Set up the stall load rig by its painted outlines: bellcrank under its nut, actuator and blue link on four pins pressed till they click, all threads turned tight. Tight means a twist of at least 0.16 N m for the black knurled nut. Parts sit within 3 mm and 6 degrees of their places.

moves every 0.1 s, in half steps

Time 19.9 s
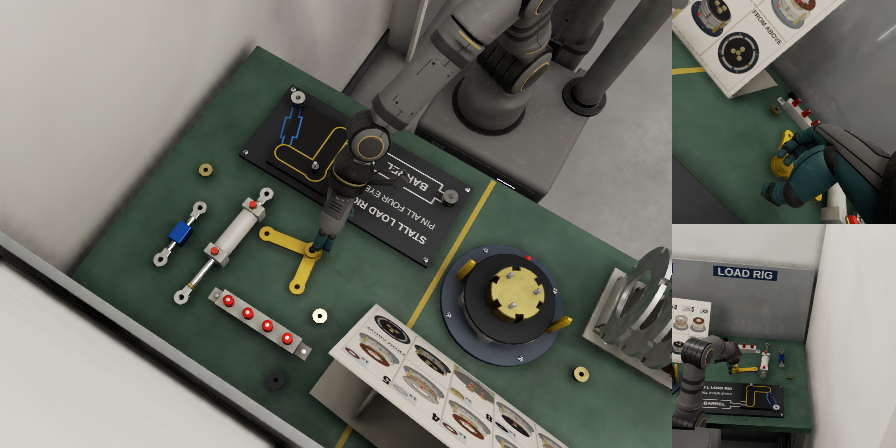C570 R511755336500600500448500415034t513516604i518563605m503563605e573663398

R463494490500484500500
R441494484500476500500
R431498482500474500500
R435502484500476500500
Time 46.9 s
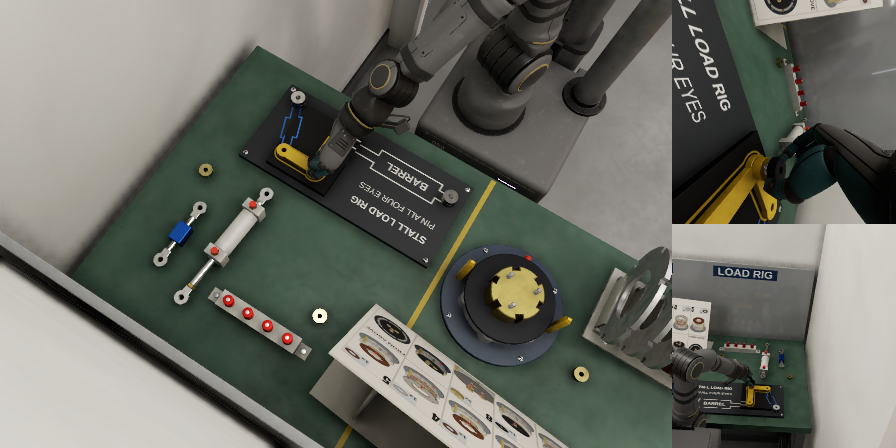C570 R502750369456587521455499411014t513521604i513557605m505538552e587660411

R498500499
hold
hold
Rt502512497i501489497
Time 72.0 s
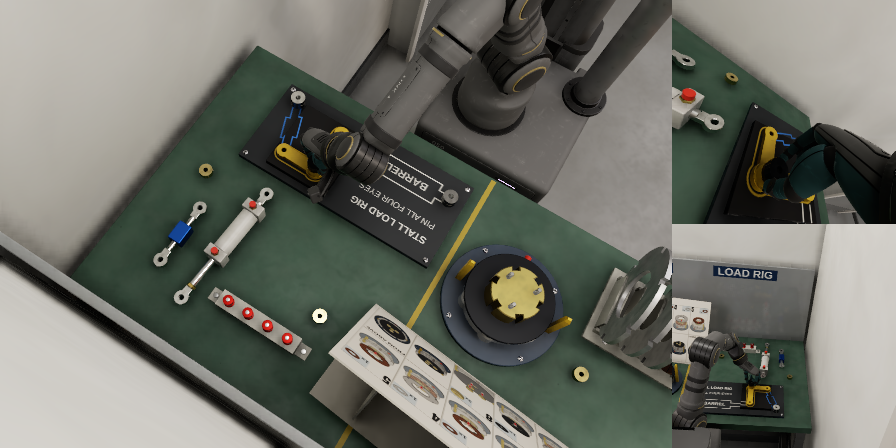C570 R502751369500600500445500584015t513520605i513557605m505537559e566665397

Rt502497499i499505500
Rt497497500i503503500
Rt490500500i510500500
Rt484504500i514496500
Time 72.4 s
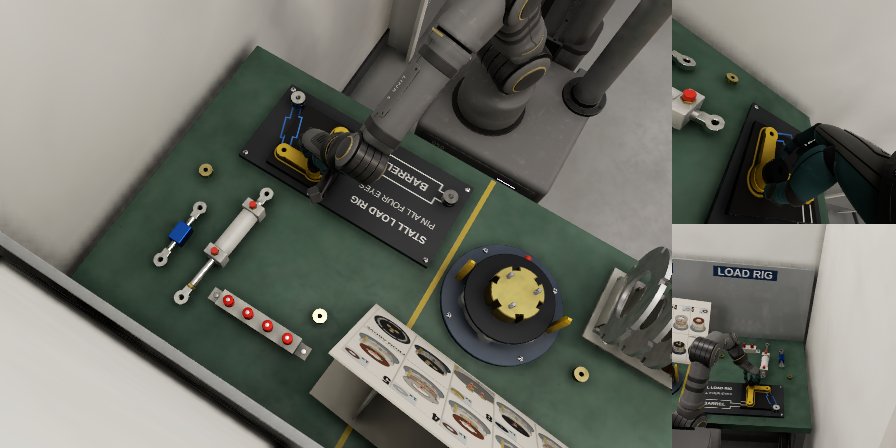C570 R502751369500600500445500584019t507517605i519561605m505537559e566665397

Rt485508500i514493500
Rt493509500i507492500
Rt504513500i498488498
Rt512517499i492484496
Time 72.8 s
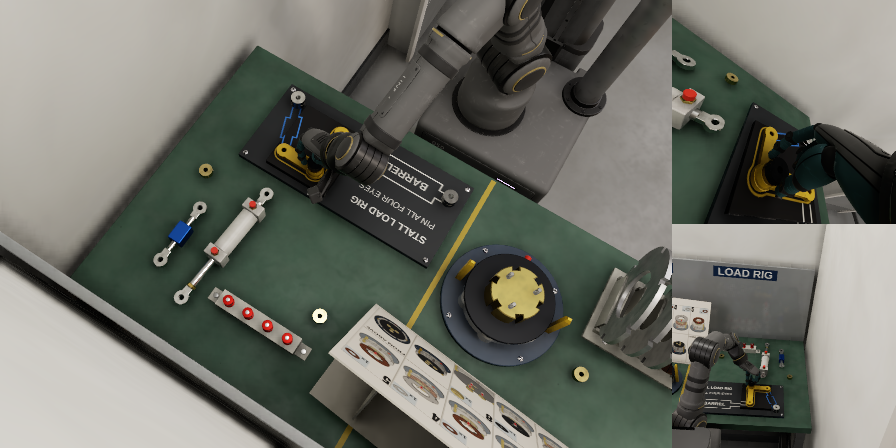C570 R502751369500600500445500584006t497525605i528552605m505537559e566665397

Rt513517497i491484494
Rt515511499i492488496
Rt515511498i492488495
Rt515512497i492488494
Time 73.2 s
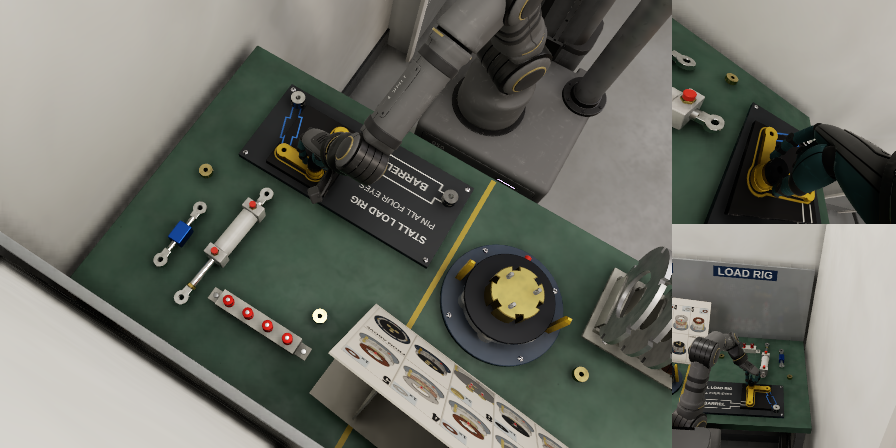C570 R502751369500600500445500584008t502524605i524553606m505537559e566665397

Rt514514496i493487494
Rt514516495i493486494
Rt513518494i494485494
Rt512519494i495484494
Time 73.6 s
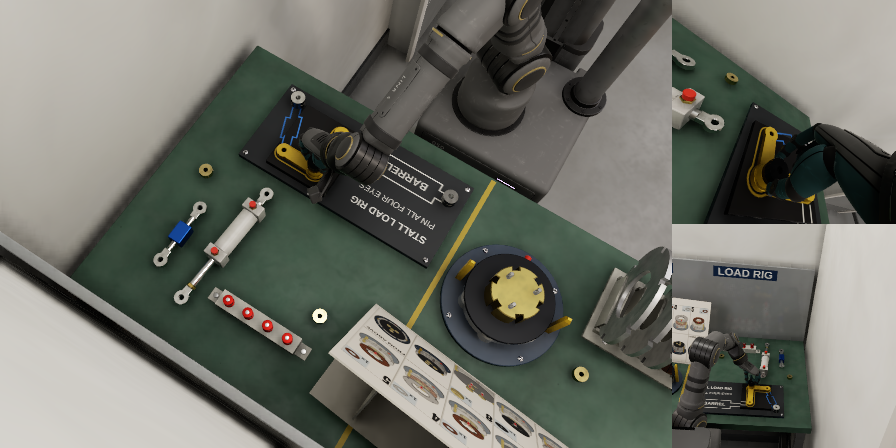C570 R502751369500600500445500584013t509520605i517556605m505537559e566665397

hold
Ri499483495
Rt501499499i498503500
Rt501496499i499506500
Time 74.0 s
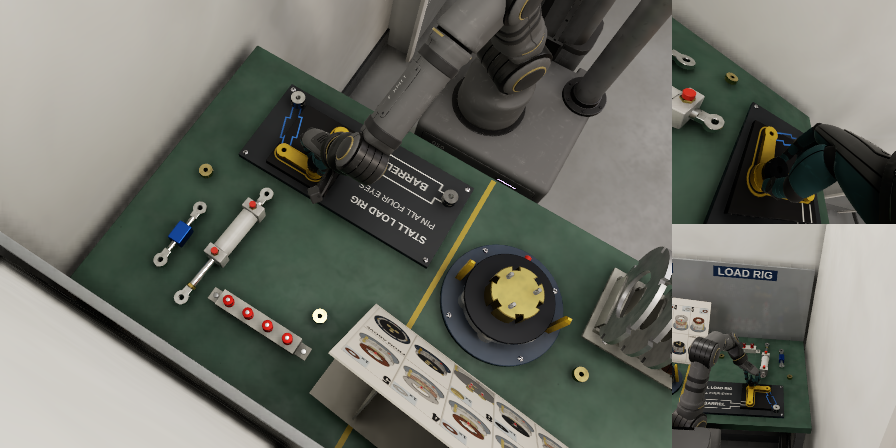C570 R502751369500600500445500584016t514519605i512559605m505537559e566665397

Rt498496500i501505500
Rt493499500i507502500
Rt486503500i513497500
Rt484507500i515493500
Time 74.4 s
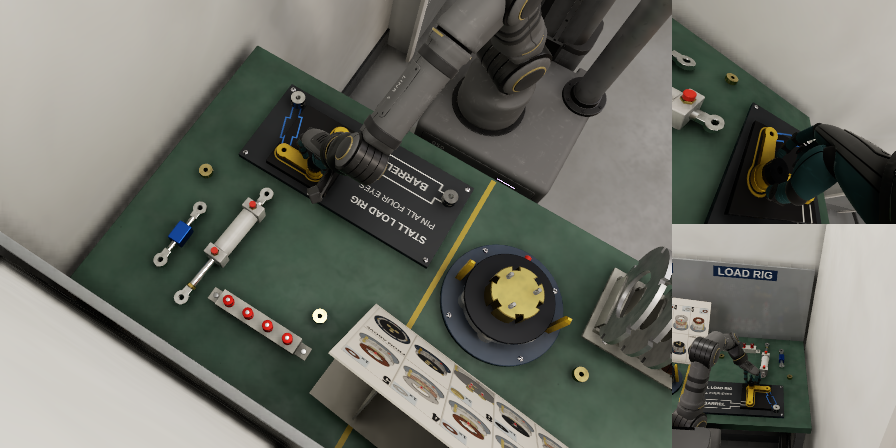C570 R502751369500600500445500584018t504518605i522560606m505537559e566665397

Rt489509499i510492499
Rt499511500i501490499
Rt509515499i494486497
Rt513517498i491484495
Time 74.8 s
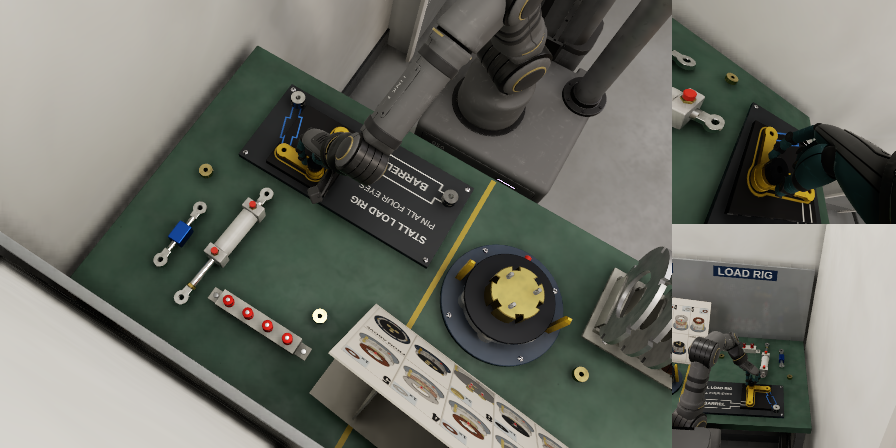C570 R502751369500600500445500584005t498527605i527551605m505537559e566665397

Rt515511499i492488496
hold
Rt515512498i493487495
Rt514514496i493487494
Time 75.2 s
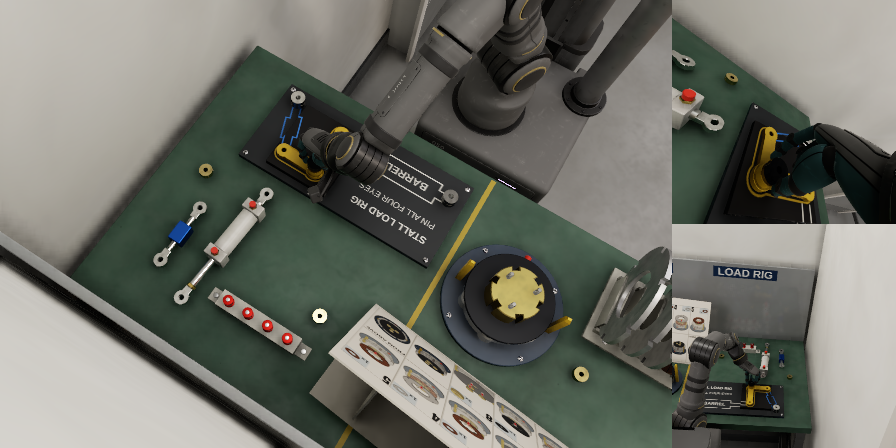C570 R502751369500600500445500584009t502524605i524553606m505537559e567665397

Rt514515495
Rt514516495i493486494
Rt513518494
Ri496484494
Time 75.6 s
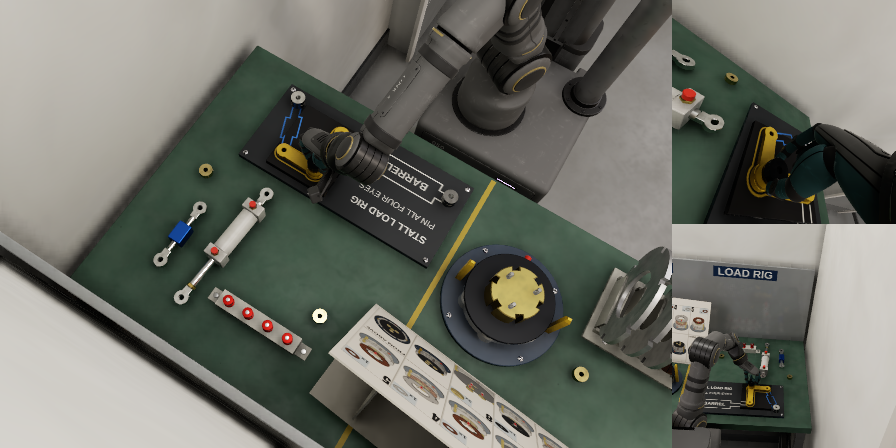C570 R502751369500600500445500584013t510521605i516556605m505537559e566665397

Rt509520494
Rt503500499i497502500
Rt502497499i498505500
Rt501496499i499505500
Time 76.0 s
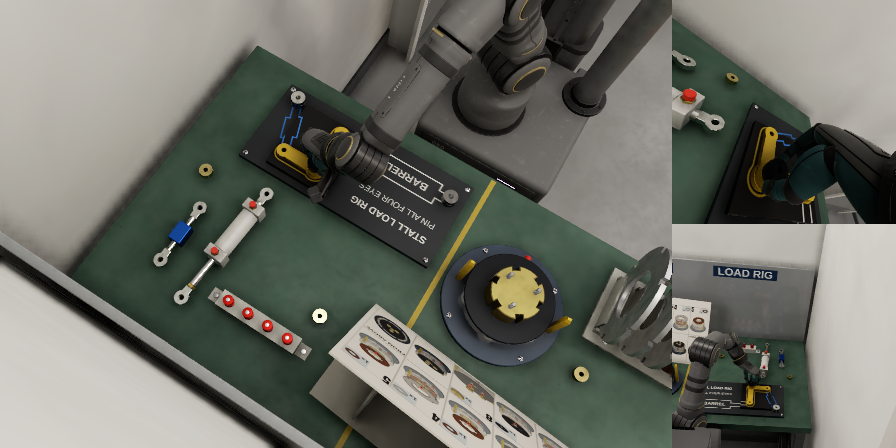C570 R502751369500600500445500584018t514518605i512560605m505537559e566665397

Rt496498500i504503500
Rt489501500i511499500
Rt484506500i515495500
Rt486508500i513493500
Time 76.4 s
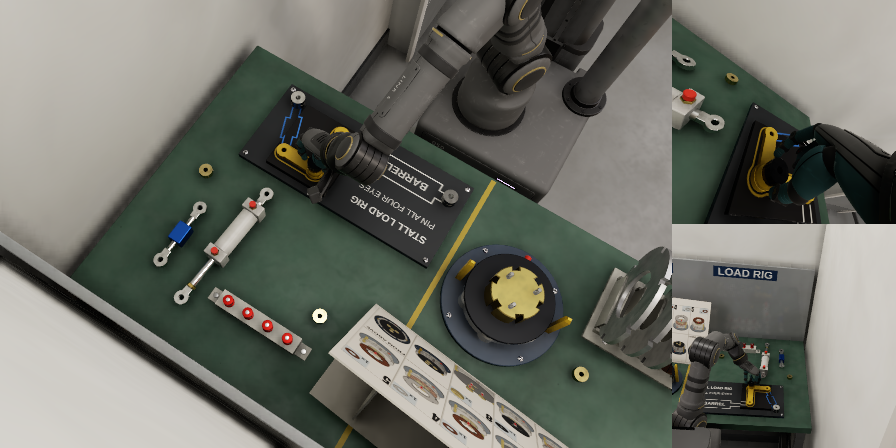C570 R502751369500600500445500584016t501520605i525559605m505537559e566665397

Rt494510500i505491499
Rt505513500i496487498
Rt512517498i491484495
Rt516512499
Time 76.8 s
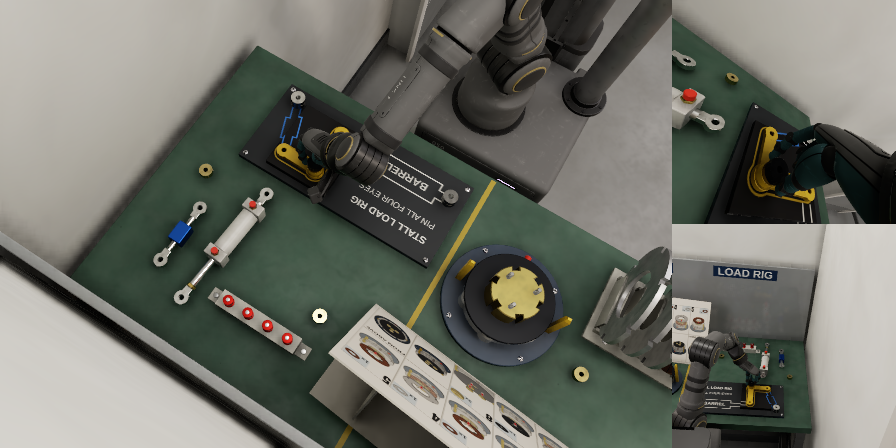C570 R502751369500600500445500584005t498527605i526552605m505537559e566665397

hold
Rt515511498
Rt514513497i492487495
Rt514515496i492487494
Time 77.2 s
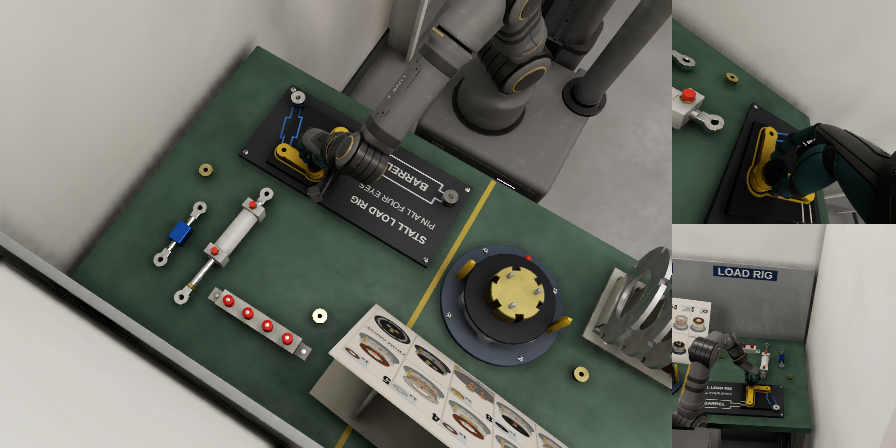C570 R502751369500600500445500584010t503523605i523554606m505537559e567665397

Rt514516495i492486494
Rt513518494
Rt512519494i496484494
hold
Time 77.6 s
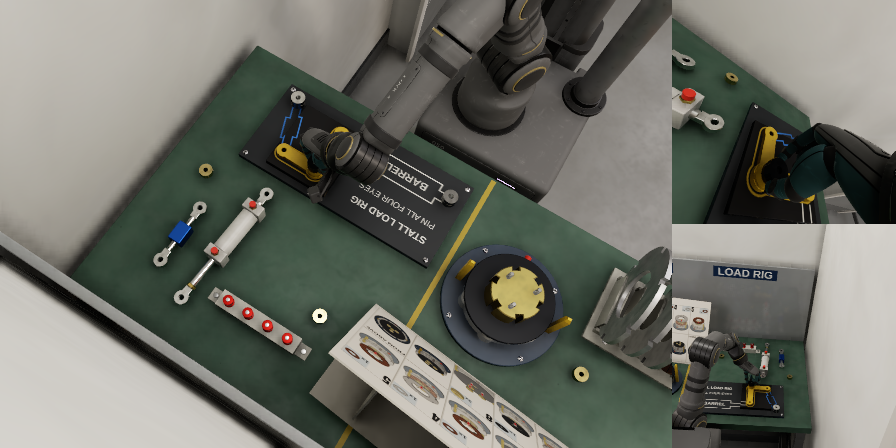C570 R502751369500600500445500584014t512520605i514557605m505537559e566665397

Rt504501499i498501500
Rt502498499i499504500
R498500499t501496499i499505500
Rt498497500i501503500
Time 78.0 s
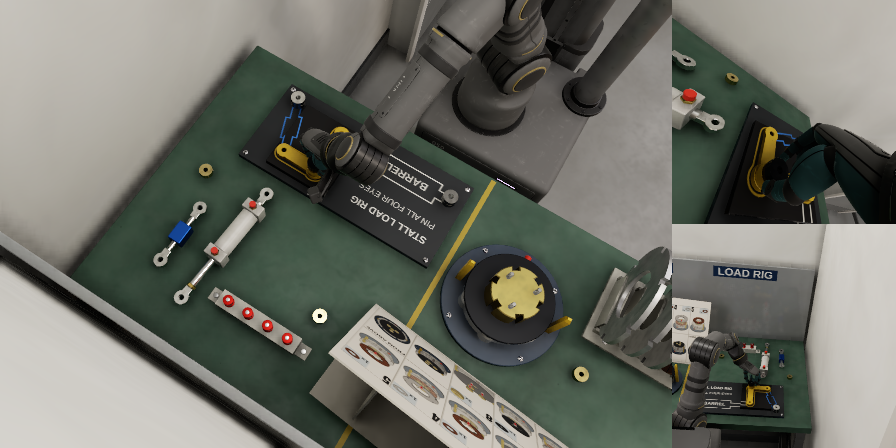C570 R502751369500600500445500584019t514517604i512561605m505537559e566665397

Rt491500500i508501500
Rt485504500i514496500
Rt484508500i515493500
Rt491509500i509492500
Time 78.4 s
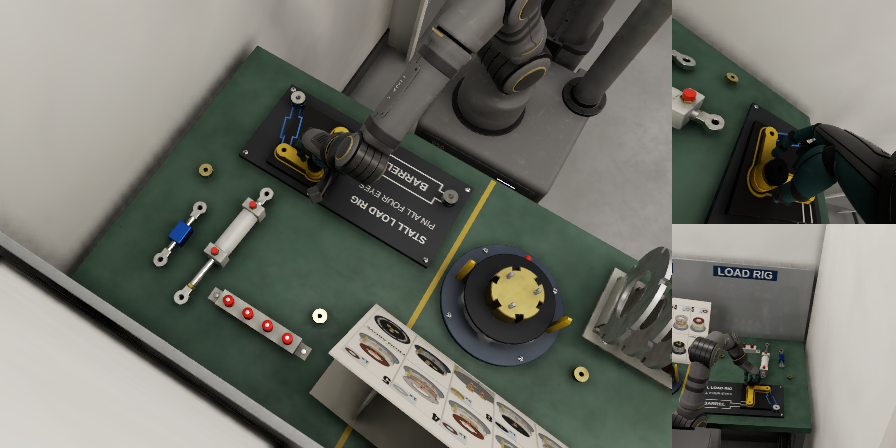C570 R502751369500600500445500584013t497521605i528557606m505537559e566665397

Rt502512500i500489498
Rt511516499i493485496
Rt513517498i490484495
Rt515511499i492488496
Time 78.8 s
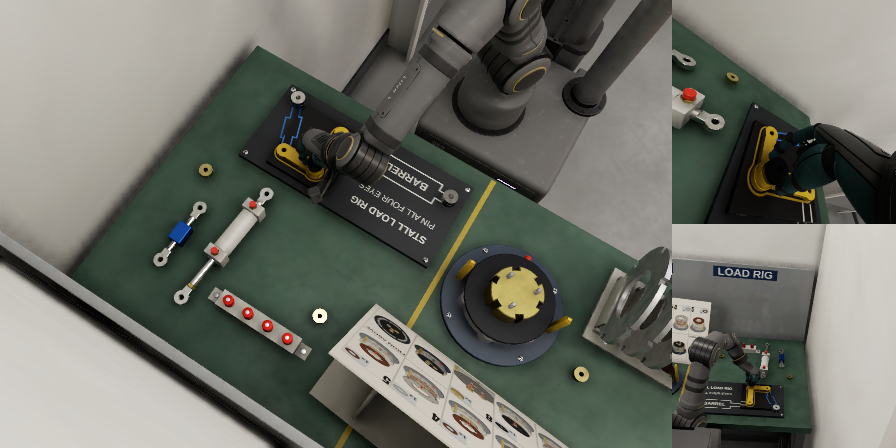C570 R502751369500600500445500584004t499527605i526552605m505537559e566665397

hold
Rt515512497i493487494
Rt514514496
Rt514515495i492487494
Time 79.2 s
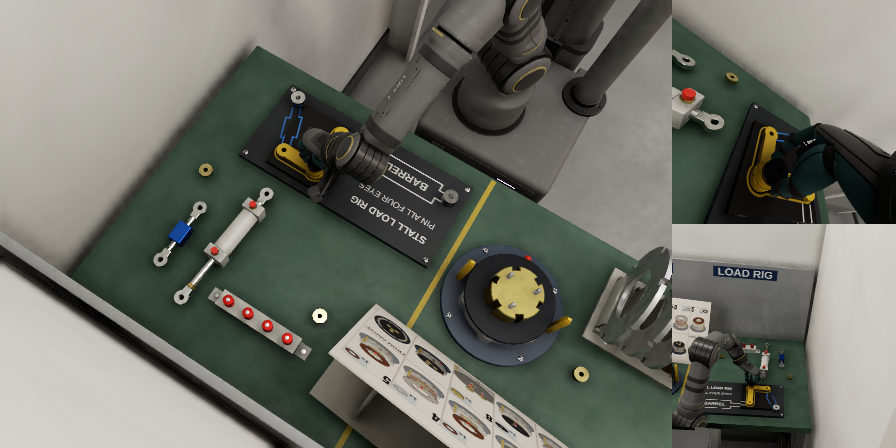C570 R502751369500600500445500584010t503523605i523554605m505537559e566665397

Rt514516495
Rt513518494i494485494
Rt512519494
hold
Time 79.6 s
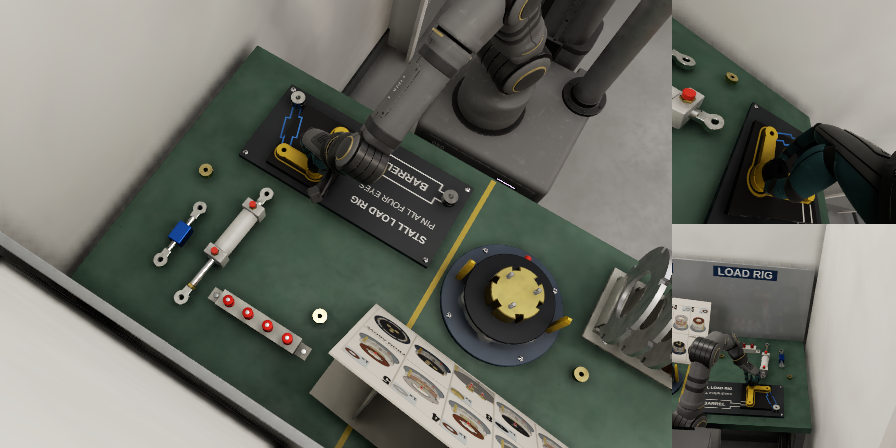C570 R502751369500600500445500584014t513520605i513557605m505537559e566665397

Rt503499499i498502500
Rt501496499i499505500
Rt499497499
Rt494498500i505503500
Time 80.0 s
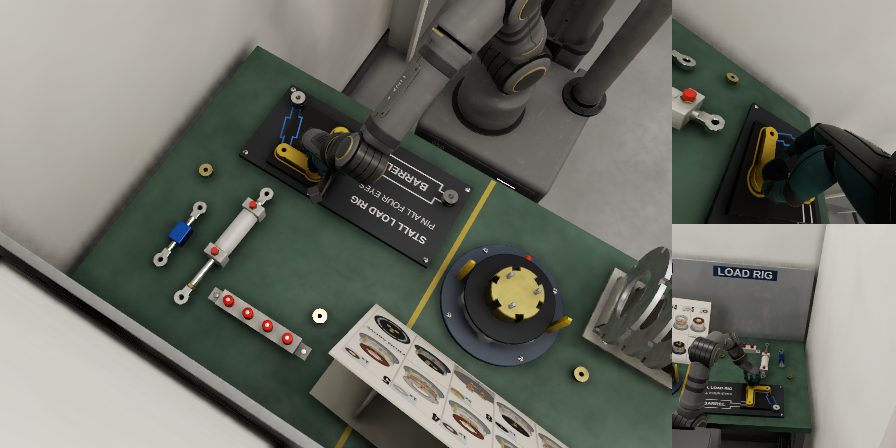C570 R502751369500600500445500584019t513517604i512561605m505537559e566665397

Rt487502500i512499500
Rt484506500i516494500
Rt488509500i512492500
Rt497510500i503490499
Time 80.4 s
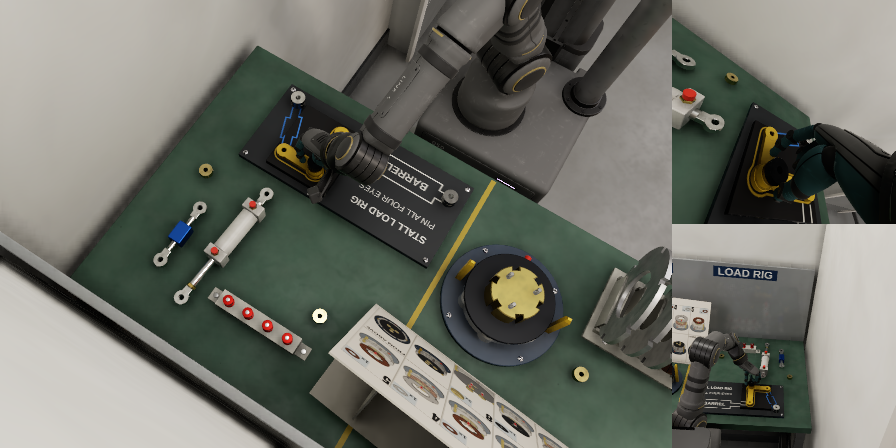C570 R502751369500600500445500584011t497523605i529555605m505537559e566665397

Rt507514499i494487497
Rt513517498i491484495
Rt515511499i492488496
Rt515511499
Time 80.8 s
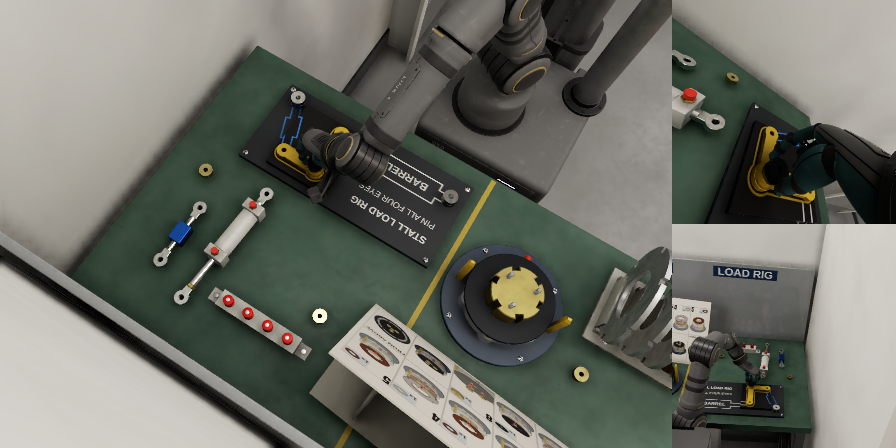C570 R502751369500600500445500584007t501525605i525552605m505537559e566665397

Rt514512498
Rt513514496i493487494
Rt514515496i493487494
Rt514517495i493486494
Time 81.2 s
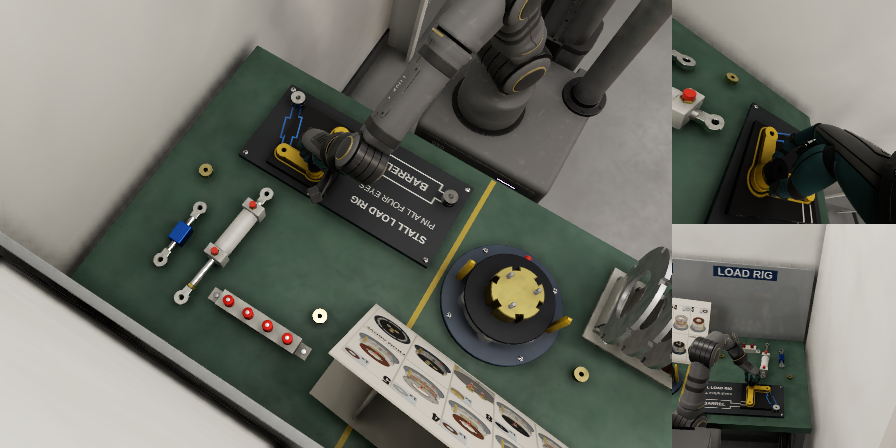C570 R502751369500600500445500584012t506521605i521555605m505537559e566665397

Rt512518494i494485494
Rt511519493
hold
Rt503501499i498501500
